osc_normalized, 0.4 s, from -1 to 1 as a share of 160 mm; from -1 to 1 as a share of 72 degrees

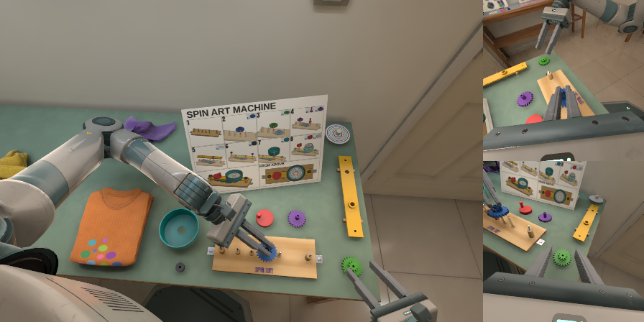R 472 -352 64, 53 59 -61, 74 -67 0, 58. L 384 -108 92, 4 -78 -62, -100 -6 0, 12. Base. Camera 217 -143 832, 43 27 -86, 52 -86 -2

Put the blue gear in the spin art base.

[0.000, 0.000, 0.000, 0.000, 0.000, 0.000, 0.09, 0.000, 0.001, -0.038, 0.000, 0.000, 0.000, 1.00, 0.000, 0.000, 0.000]
